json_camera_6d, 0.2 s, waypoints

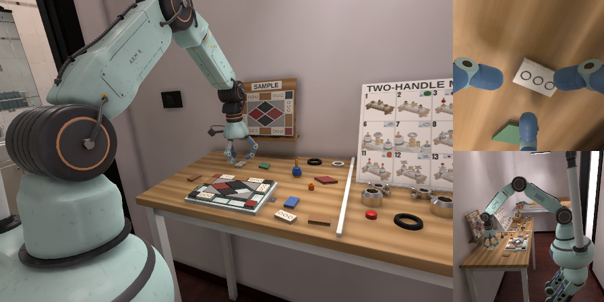R 46 33 935, 12 94 31, 58 -32 75, 48, tips 0 -32 133, 27 16 132, -28 16 133. Base. Camera 348, -11 -95 -30
{"arm": {"position": [0.046, 0.033, 0.935], "rotation": [-0.806, -0.090, 0.586, 0.581, -0.316, 0.750], "gripper": 0.048, "thumb": [0.000, -0.032, 0.133], "index": [0.027, 0.016, 0.132], "middle": [-0.028, 0.016, 0.133]}, "base": [0.000, 0.000, 0.000]}

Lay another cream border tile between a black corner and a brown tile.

{"arm": {"position": [0.047, 0.037, 0.939], "rotation": [-0.832, -0.076, 0.550, 0.543, -0.319, 0.777], "gripper": 0.048, "thumb": [0.000, -0.032, 0.133], "index": [0.028, 0.016, 0.132], "middle": [-0.028, 0.016, 0.132]}, "base": [0.000, 0.000, 0.000]}
